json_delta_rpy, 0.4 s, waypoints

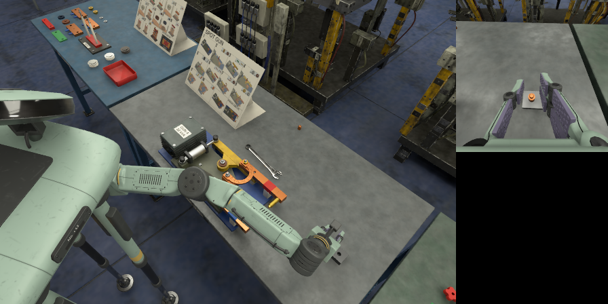R 297 -785 96, 66 -39 -64, -51 -86 0, 30. Base. Camera -165 -567 1005, 60 17 -79, 28 -96 0

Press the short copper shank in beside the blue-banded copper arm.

{"arm": {"position": {"x": -3.5, "y": 1.9, "z": -27.0}}, "base": {"forward": -0.2, "left": 0.3, "turn_left": 0.0}}
